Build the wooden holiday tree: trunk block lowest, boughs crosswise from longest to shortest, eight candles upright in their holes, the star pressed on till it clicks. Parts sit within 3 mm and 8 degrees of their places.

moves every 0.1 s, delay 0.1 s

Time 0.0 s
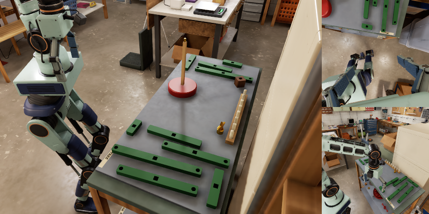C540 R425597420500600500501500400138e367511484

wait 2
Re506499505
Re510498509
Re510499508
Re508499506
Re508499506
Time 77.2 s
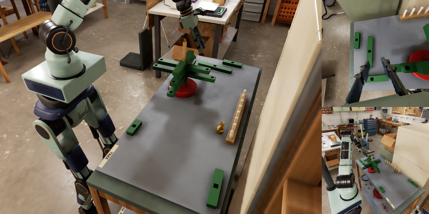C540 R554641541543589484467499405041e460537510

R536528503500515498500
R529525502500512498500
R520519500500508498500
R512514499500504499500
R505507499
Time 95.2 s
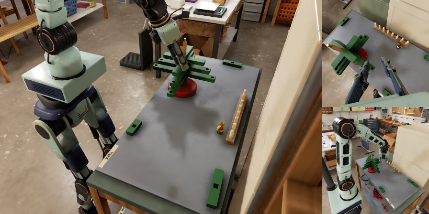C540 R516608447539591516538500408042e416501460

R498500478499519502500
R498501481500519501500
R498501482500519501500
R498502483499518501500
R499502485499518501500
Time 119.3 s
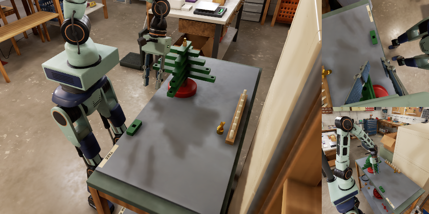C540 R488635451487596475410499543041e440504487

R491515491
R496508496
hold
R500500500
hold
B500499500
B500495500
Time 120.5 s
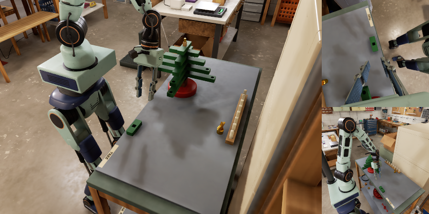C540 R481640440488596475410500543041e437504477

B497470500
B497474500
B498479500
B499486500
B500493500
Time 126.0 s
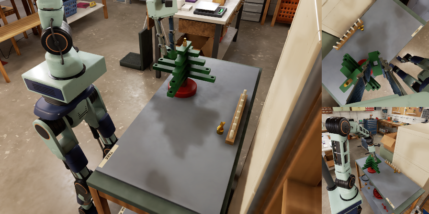C540 R508601470516596478421499439029e417501469

R520484528500481499500
R519487528500482499500
R519490528500482500500
R518493527500482500500
R516496524501484499500
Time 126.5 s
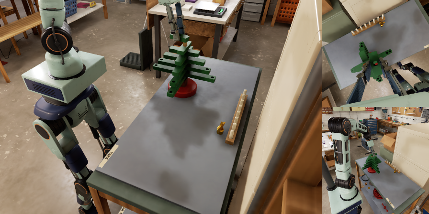C540 R518594485523596484447499415029e422502472

R513498519501487499500
R509503513500491500500
R505506508500495500500
R502505504
hold
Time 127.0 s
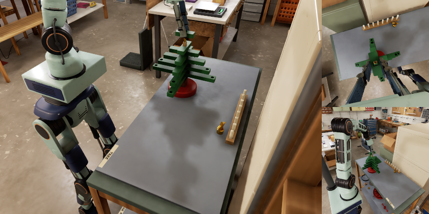C540 R523595492525596488460500409029e425503473

R500500500500499500500
hold
hold
R501507500
R502514500
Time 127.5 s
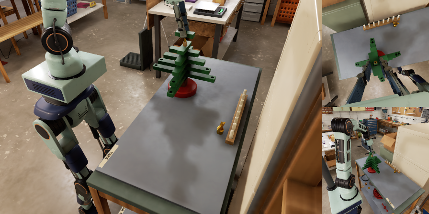C540 R523596492525596489461500408029e426503473

R501519500
R500518500
R499517500
R500515499500500500512
R500509499
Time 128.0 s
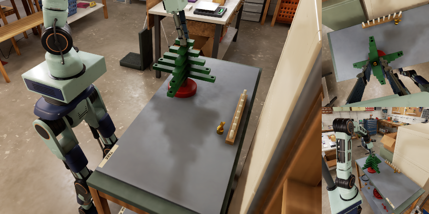C540 R523606492525596489460500408031e429504474

hold
hold
hold
hold
R497491502
R494481502500499500500
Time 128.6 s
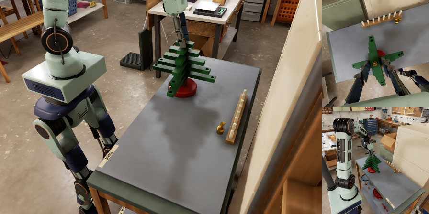C540 R523605492525596489460500408041e428504474

R500473497500494499500
R510473490500488499500
R522483483500484500500
R530496479499482500483
R537511477499482499500
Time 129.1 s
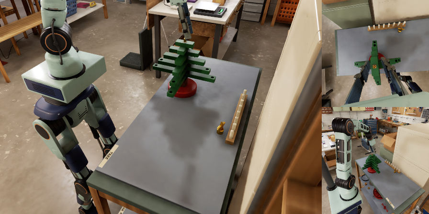C540 R530595486528596494482500402040e428504471

R540521476500482499500
R540527476500483499500
R540530477500484498500
R539532479500485498500
R539533480500485499500
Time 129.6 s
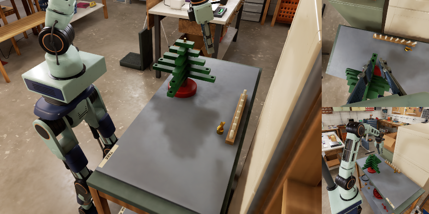C540 R551609474529596504513500401024e449513466

R539534482500485499500
R539535483500484498500
R538536485500485498500
R538537487500485498500
R537538489500486499500
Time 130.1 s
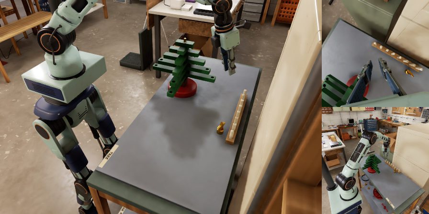C540 R572628465527595512541500409024e470532456

R535538490500487499500
R530534492500489498500
R525530495501491498500
R517522497500494499500
R509516499500497499500
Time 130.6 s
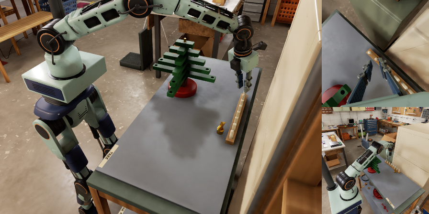C540 R587645460525595518558500419024e485556451

R504507501
R502502500
hold
hold
hold
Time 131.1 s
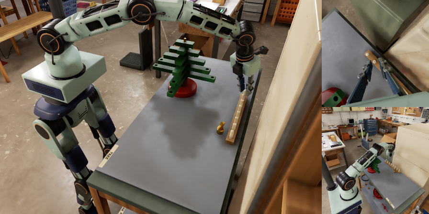C540 R588647461525595518559500419024e485558451

hold
R500506502
R500513504
R500517503
R500516501
R500512501
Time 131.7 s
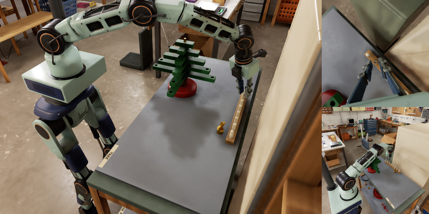C540 R588653462525595518559500419024e486561451

R499510501
hold
hold
hold
R500500500500500500485
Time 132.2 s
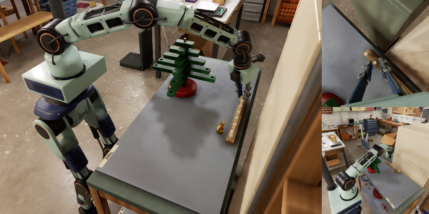C540 R588656462525595518559500419024e487562451

hold
hold
hold
R500500500500500500496
hold
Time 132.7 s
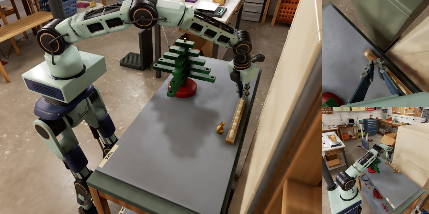C540 R588656462525595518559500419012e487562451

R500499500500500500496
R500492500
R499483500
R492473499500499500500
R484467497500497500500
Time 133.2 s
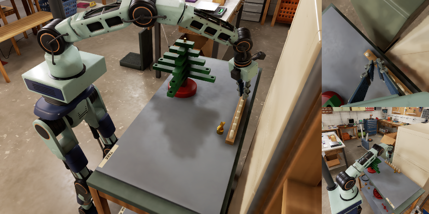C540 R587651462526595518559500419011e485556451

R473464496500495501500
R463465496500493501500
R456469495500491501500
R452475493500490501500
R450479493500489501500
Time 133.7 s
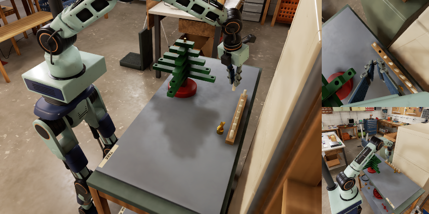C540 R569633460524595520568499427011e469532445

R449482494500489502500
R447485495500488502500
R447489496500488501500
R446492496501489501500e464475499
R445495497501489502500
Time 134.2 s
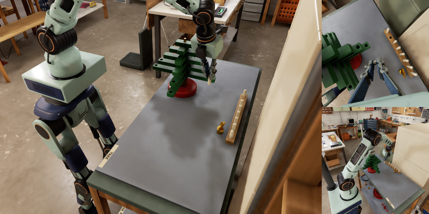C540 R541625456520595525581498442011e448516442

R447498498500489502500
R448500499500489501500
R453502499500491501500
R462504499500492501500
R475507499500494501500
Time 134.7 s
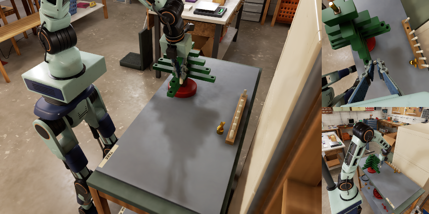C540 R514625455515595528590499457011e431507444

R486508499
R495506500500499501500
hold
hold
hold
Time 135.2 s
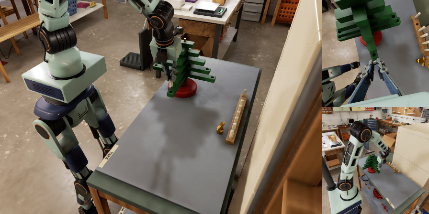C540 R508627455512595528592500461011e431507444

hold
R500506500501500501500
R499512500
R500516500500500501500
R500516501500500501500
R500515501
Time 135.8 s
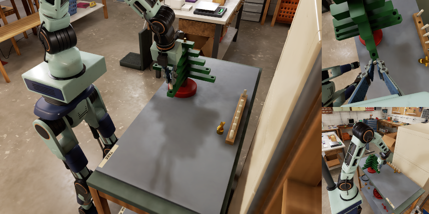C540 R508632455511595529592501461011e435509441

R500512500
R500509500
R500508500500500500511
hold
hold
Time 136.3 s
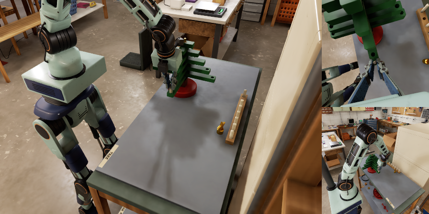C540 R508638455510595529592502461016e438511439

hold
hold
hold
R500491500
R502481498
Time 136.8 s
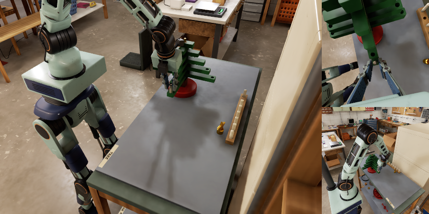C540 R508637455510595529592502461023e437511440

R513476491499500500500
R526479484498500501500
R537486477497500502500
R542494472496500501500
R544501471496500501500
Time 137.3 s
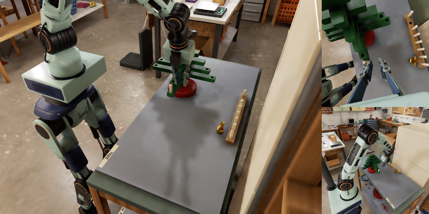C540 R523627446509596525592502461023e443514438

R544507470496501501500
R544511471496501501500
R543514472496500500500
R543516473496500500500
R544518474496500500500
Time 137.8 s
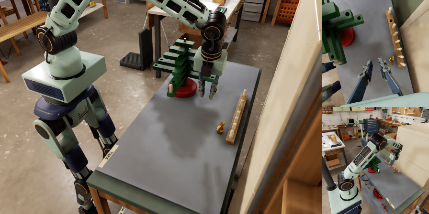C540 R547633430506598518592502461023e462532432

R543519475497500499500
R542521476497500499500
R536521479497500499500
R528520486
R518517492498500499500
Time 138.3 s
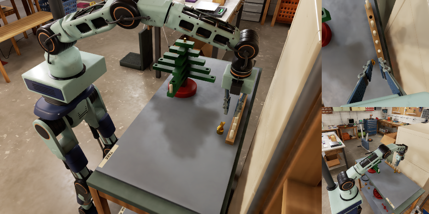C540 R566644419505599514592501461023e479558431

R510513497
R505507499
hold
hold
hold
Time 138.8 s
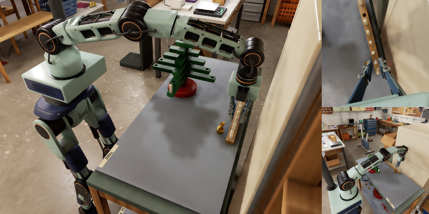C540 R569647418506599513592500461023e482564432

hold
R500506500
R500513501
R500517501
R500515500
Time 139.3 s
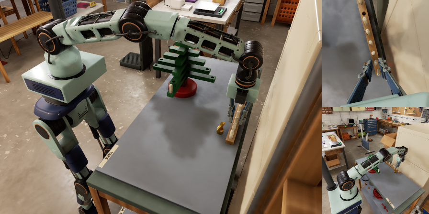C540 R569652418506599513592500461023e482565431

R500512500
R500509500
R500505500
hold
R500500500
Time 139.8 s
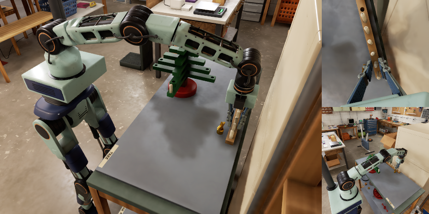C540 R569656418506599513592500461023e482567431

R500500500500500500486
hold
hold
hold
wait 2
R500495500500500500496
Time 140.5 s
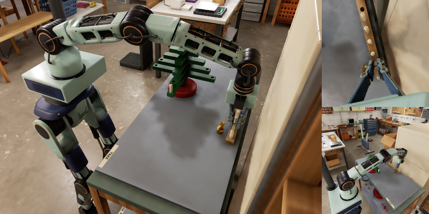C540 R569656418506599513592500461012e482567431

R500487500
R499477503
R497468509
R495463519
R493464532501500501500
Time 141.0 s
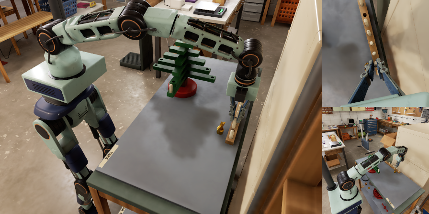C540 R568645421506599513592499461011e480557433

R494470542
R496478548500500501500
R497483553
R497487553
R497488553
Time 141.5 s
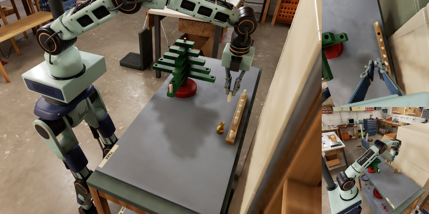C540 R566631445505599512592500461011e476543444

R497489554
R497490555
R496491554
R494491553
R492492553501500500500
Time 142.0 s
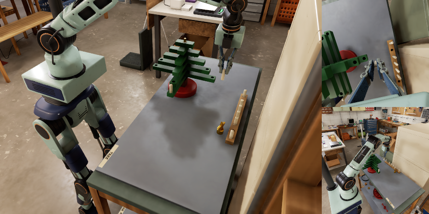C540 R564626475505599512592500461011e475537457

R489493554
R486494552
R481496551
R478497549
R473500548
